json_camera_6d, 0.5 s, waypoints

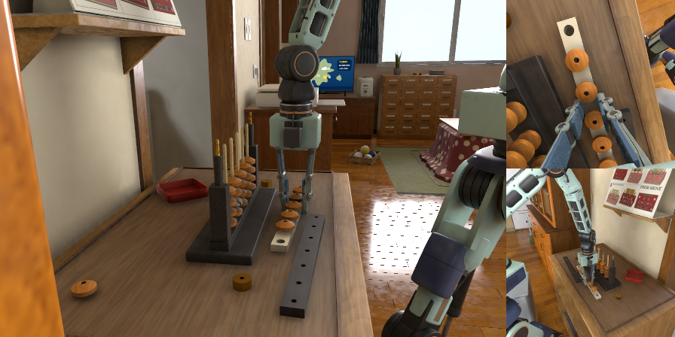R 87 70 864, 2 96 28, 97 5 -24, 27. Base. Camera 339, -2 -96 -27
{"arm": {"position": [0.087, 0.070, 0.864], "rotation": [0.241, -0.274, 0.931, 0.970, 0.050, -0.237], "gripper": 0.027}, "base": [0.000, 0.000, 0.000]}

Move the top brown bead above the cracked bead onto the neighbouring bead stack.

{"arm": {"position": [0.088, 0.073, 0.864], "rotation": [0.242, -0.272, 0.931, 0.970, 0.054, -0.236], "gripper": 0.044}, "base": [0.000, 0.000, 0.000]}
